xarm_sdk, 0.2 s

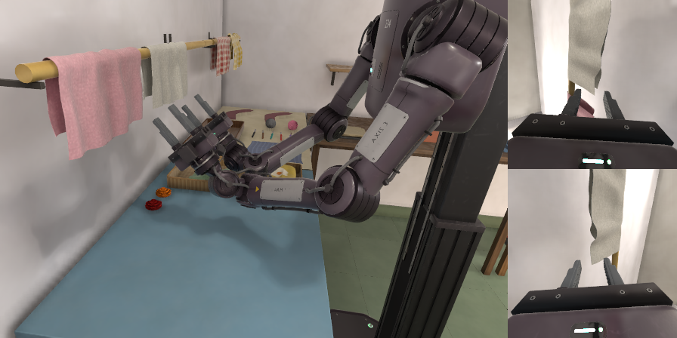R 612 -108 327, 67 -1 74, -74 2 67, 42. L 603 110 344, 67 -1 74, 74 -2 -67, 42. Base. Camera 311 809 547, 11 -91 -40, -99 -14 6
right.set_servo_cartesian([611.9, -108.2, 326.7, 41.9, 0.1, 88.7])
right.set_gripper_position(324)
left.set_servo_cartesian([603.1, 109.7, 344.0, -42.1, -0.2, -91.1])
left.set_gripper_position(323)
base.move(0.0, 0.0, 0.0)

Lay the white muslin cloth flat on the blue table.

right.set_servo_cartesian([621.0, -108.7, 337.4, 42.1, 0.2, 88.7])
right.set_gripper_position(300)
left.set_servo_cartesian([611.2, 109.2, 355.5, -42.1, 0.3, -91.1])
left.set_gripper_position(300)
